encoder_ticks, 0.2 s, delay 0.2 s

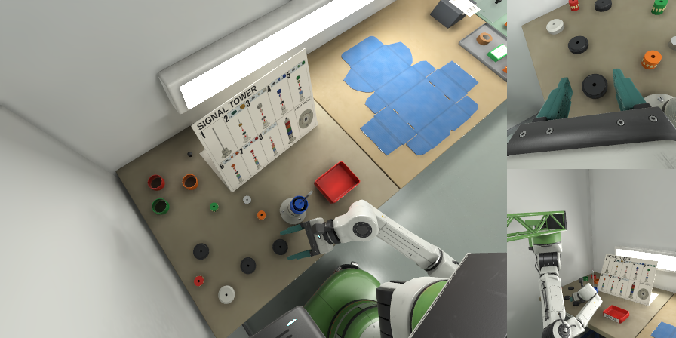R joints 137 57 -129 137 -92 59 -63, 541 19 57, 40 73 -56, 88 -48 0, 64. Torso joints 355. Base. Camera 602 138 860, 22 -25 -94, -70 -72 2
3604,2692,576,3602,1001,2722,1331,64,355,0,0,2048

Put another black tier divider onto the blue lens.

3600,2655,521,3560,950,2698,1316,64,354,0,0,2048
